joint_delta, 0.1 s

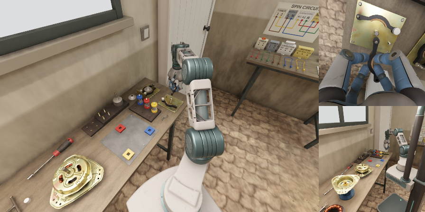R joints 59 -37 39 68 4 72 -23, 589 -329 939, 0 -2 -100, 100 -4 0, 21, tips 0 -21 157, 18 0 156, 0 19 156, -22 0 157. Torso joints 560. Base. Camera 10 124 1532, 60 -34 -73, -49 -87 0

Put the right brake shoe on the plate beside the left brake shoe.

R517469484528511484303485t499509496i497496498m496498499r515496493 B500500500
